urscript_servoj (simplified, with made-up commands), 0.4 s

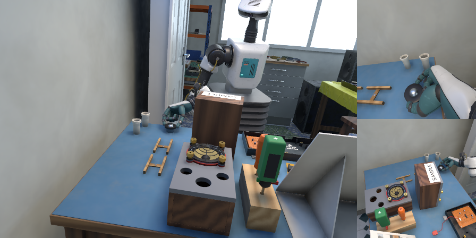R joints -3 18 129 -38 -94 125, 392 -427 34, 72 -28 -64, -36 -93 0, 31, tips 16 15 124, 16 78 125, 6 44 67, -9 40 59, -21 39 54. Torso joints 227. Base. Camera 1402 -491 456, -93 9 -36, 7 100 7
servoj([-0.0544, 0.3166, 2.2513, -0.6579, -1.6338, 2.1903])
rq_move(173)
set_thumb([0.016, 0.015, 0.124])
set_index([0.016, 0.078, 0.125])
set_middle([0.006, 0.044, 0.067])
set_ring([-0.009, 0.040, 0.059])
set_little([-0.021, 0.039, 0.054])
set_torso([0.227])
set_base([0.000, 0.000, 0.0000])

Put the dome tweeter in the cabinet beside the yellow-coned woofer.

servoj([-0.0425, 0.3214, 2.2604, -0.6530, -1.6501, 2.1775])
rq_move(213)
set_thumb([0.016, 0.033, 0.121])
set_index([0.017, 0.059, 0.122])
set_middle([0.006, 0.045, 0.063])
set_ring([-0.010, 0.041, 0.057])
set_little([-0.021, 0.041, 0.051])
set_base([0.000, 0.000, -0.0003])
